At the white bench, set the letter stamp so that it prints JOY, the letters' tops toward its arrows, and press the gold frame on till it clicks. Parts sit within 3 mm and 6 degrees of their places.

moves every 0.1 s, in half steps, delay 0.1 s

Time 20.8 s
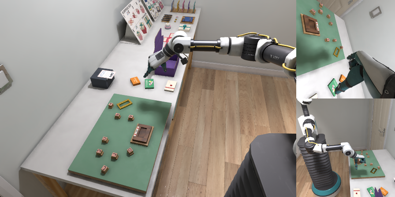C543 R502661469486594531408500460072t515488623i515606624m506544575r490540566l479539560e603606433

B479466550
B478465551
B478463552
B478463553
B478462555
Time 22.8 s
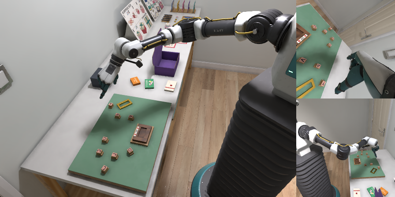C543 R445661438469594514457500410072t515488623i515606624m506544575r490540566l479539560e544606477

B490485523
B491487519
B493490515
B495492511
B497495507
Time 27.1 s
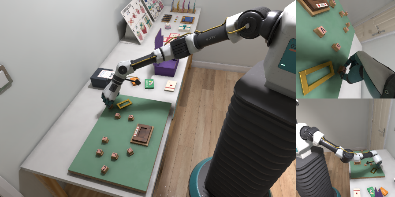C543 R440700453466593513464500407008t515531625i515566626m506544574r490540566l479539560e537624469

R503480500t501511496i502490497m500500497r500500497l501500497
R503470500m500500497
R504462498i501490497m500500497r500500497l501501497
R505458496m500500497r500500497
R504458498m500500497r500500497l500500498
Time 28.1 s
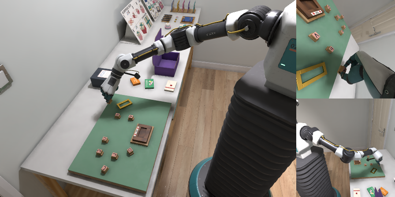C543 R440689453466593513464500407007t515532624i515565625m507544566r491541558l479540553e538616477

hold
hold
R514492485500488500500m500501499r500502499
R526488472500474500500
R540484457501460498500
R550484447501450498500
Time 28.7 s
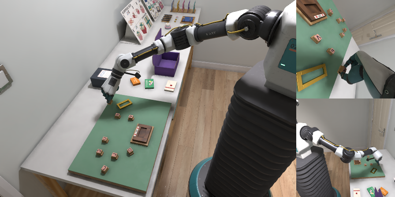C543 R442689451466593510471500404007t515532624i515565625m507545563r490543556l478541551e538615478

R557482438498442499500
R558480436498440499500
R558480433500438497500
R558482433501438498500
R559488432500436497500
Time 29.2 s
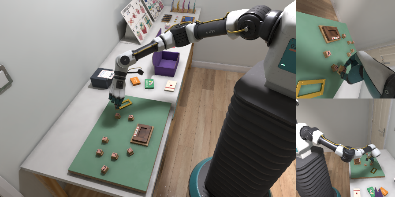C543 R454685436465594494517500401007t515532624i515565625m507545563r490543556l478541551e538613479

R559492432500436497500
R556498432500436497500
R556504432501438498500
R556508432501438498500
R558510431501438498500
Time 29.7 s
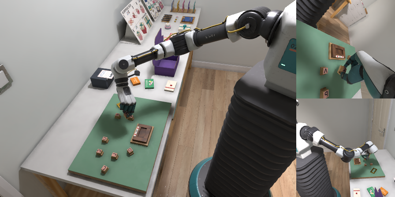C543 R468685420474594478565500424007t515532624i515565625m507545563r490543556l478541551e536622470

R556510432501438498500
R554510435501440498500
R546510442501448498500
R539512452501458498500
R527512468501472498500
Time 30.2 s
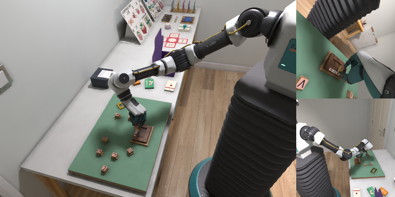C543 R481688404488594469593500464007t515532624i515565625m507545563r490543556l478541551e536633452

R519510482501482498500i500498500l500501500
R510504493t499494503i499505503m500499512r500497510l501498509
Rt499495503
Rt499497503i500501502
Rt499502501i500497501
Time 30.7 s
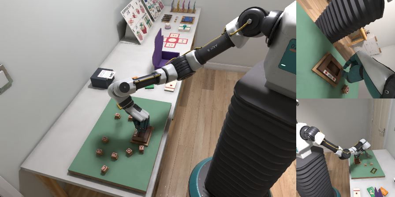C543 R485691399494595468598499478000t515537623i516560625m507543572r490540564l479539558e536636444

Rt500504500i501495500
Rt500502500i500498500
R504494495500508500500t500486500i499511500
R506494489500520500500
R505492484500536500500
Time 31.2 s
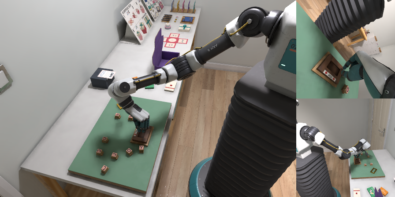C543 R485690399493595468597499476001t515536625i516559626m507544574r490540566l479539560e536636445

R507490478500548500500
R508488473499558502500
R507490470499562502500
R506490469499564502500
R507492468500564500500
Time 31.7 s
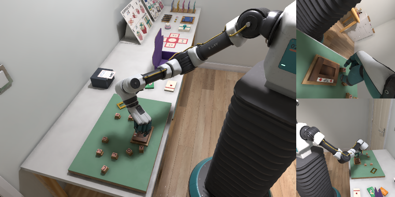C543 R485689394481595474580500440016t515525624i515568626m507544574r490540566l479539560e541637457

R505496466500564500500
R505500466499564502500
R505502466499564502500
R505504466499564502500
R504504468500558500500
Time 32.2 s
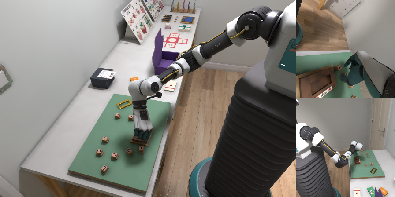C543 R486689387470595488538500408016t515525624i515568626m507544574r490540566l479539560e550640463

R503506472502550501500
R503506480502538501500
R502506487500526503500
R502502494500514500500
hold
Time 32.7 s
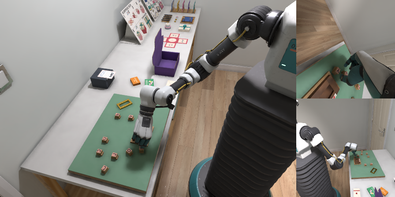C543 R486691382468595500501500400016t515525624i515568626m507544574r490540566l479539560e560650456

R501498498
hold
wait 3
R500498500
R500500500
hold
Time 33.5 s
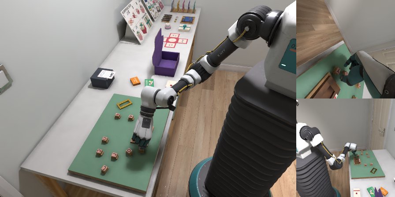C543 R486691381468595500499500400016t515525624i515568626m507544574r490540566l479539560e560650455

hold
hold
R501512496500504503500
R499528494500506503500
R500536493502506501500
R501530496
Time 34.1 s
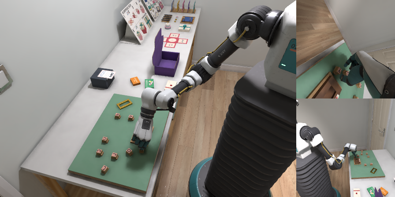C543 R486694381467594501497500400016t515525624i515568626m507544574r490540566l479539560e562652454

R501520498
R500512500
R501506498
hold
hold
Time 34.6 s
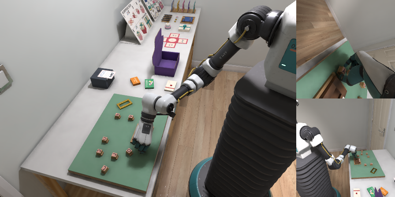C543 R485700381467594502496501400016t515525624i515568626m507544574r490540566l479539560e564653451

hold
Rt500506500i500493500
R501500498
Rt500506500i500493500
Rt500501499i500496499
Rt500506498i501493497m500500499r500500499l500500499
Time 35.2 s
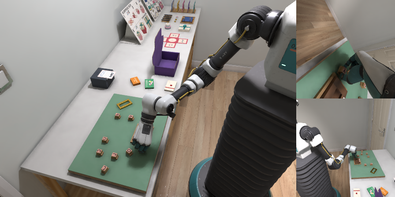C543 R486700381467594502496501400009t515529625i515563626m507544574r490540566l479539560e564653451

R503496500t501510497i502489496m500500497r500500497l500500497
R503490500t501513497i502489497
R503482500i502489497m500500497r500500497l501500497
R501472498m500500497r500500497
R501464498m500500497r500500497l501500498
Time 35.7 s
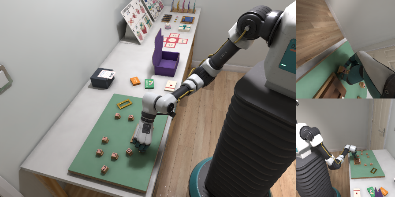C543 R486698381467594502496501400008t515530624i516562626m507544571r490540562l479539556e564653451

R501460498m500500497r500500497l500500498
R501462498
R501468498t502512497m500500497r500501497l500500498
R501476498
Rm500500497l500501498
